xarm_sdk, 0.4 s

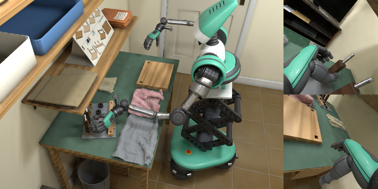R 509 -385 86, 10 16 -98, 50 84 18, 96, tips 15 -12 123, 21 104 125, 4 107 125, -12 107 121, -28 104 102. L 669 525 104, 93 28 -25, 29 -96 -2, 47, tips 15 -16 124, 21 -78 126, 4 -78 125, -13 -78 122, -28 -80 109. Base. Camera 133 1469 1286, 18 -72 -67, -97 -25 0
right.set_servo_cartesian([509.1, -384.9, 86.1, 169.4, 0.2, 149.1])
right.set_gripper_position(850)
right.move_thumb(15.2, -12.2, 122.9)
right.move_index(21.3, 104.2, 124.8)
right.move_middle(4.3, 106.7, 125.1)
right.move_ring(-12.4, 107.2, 121.2)
right.move_little(-28.1, 104.1, 102.1)
left.set_servo_cartesian([669.3, 525.4, 103.8, -176.4, -75.5, 13.2])
left.set_gripper_position(413)
left.move_thumb(14.9, -16.3, 124.1)
left.move_index(21.4, -77.9, 125.6)
left.move_middle(3.9, -78.0, 125.3)
left.move_ring(-12.6, -78.1, 121.6)
left.move_little(-27.6, -79.9, 109.0)
base.move(0.0, 0.0, 0.0)

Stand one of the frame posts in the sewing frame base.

right.move_thumb(15.1, -12.3, 122.8)
right.move_index(21.3, 105.8, 123.8)
right.move_middle(4.4, 106.8, 125.1)
right.move_ring(-12.3, 107.1, 121.2)
right.move_little(-28.7, 104.3, 102.2)
left.set_servo_cartesian([697.1, 535.2, 102.6, -176.6, -75.5, 13.4])
left.set_gripper_position(415)
left.move_thumb(15.0, -16.1, 124.1)
left.move_index(21.4, -77.6, 125.6)
left.move_middle(3.9, -77.6, 125.2)
left.move_ring(-12.6, -78.3, 121.6)
left.move_little(-27.5, -79.8, 109.0)
base.move(-0.1, 0.0, 0.0)
